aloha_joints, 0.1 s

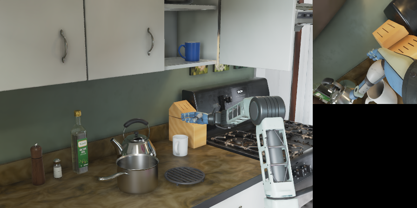R joints 79 20 2 95 98 60 -30, 605 -683 192, 93 35 -13, 35 -94 1, 81, tips 12 -19 99, 18 99 98, 3 100 99, -11 100 97, -24 97 79. Camera 647 1151 679, 6 -97 -22, -100 -6 -1
[1.372, 0.350, 0.030, 1.653, 1.702, 1.055, -0.531, 1.00, 0.012, -0.019, 0.099, 0.018, 0.099, 0.098, 0.003, 0.100, 0.099, -0.011, 0.100, 0.097, -0.024, 0.097, 0.079]

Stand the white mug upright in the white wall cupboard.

[1.361, 0.373, 0.037, 1.706, 1.752, 1.050, -0.620, 1.00, 0.011, -0.024, 0.096, 0.017, 0.102, 0.096, 0.003, 0.102, 0.098, -0.011, 0.104, 0.093, -0.024, 0.100, 0.077]
